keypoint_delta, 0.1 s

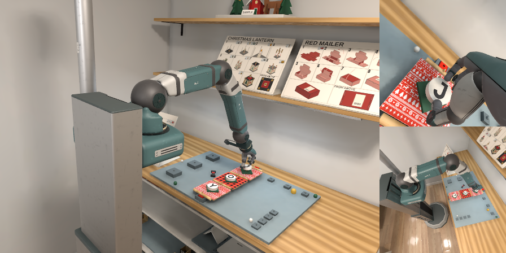R 336 637 1345, 0 100 0, 73 -1 69, 27, tips 16 17 108, 17 75 107, 6 45 63. Base. Camera 1582, 2 30 95, 100 -5 0

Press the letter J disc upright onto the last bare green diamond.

R501504501511500510488501488t500506499i501494499m500500500 B500500500
